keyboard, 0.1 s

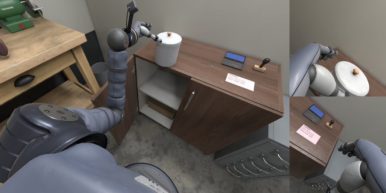R 459 153 179, 0 100 0, 56 0 83, 96, tips 15 -12 123, 21 106 124, 4 106 125, -13 107 122, -28 104 102. L 43 237 563, 85 37 38, 36 12 -93, 96, tips 15 13 123, 21 -104 125, 4 -106 125, -13 -107 122, -29 -104 102. Camera 1223, 0 78 62, 100 0 0

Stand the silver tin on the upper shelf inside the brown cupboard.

L> f14 q1 l4
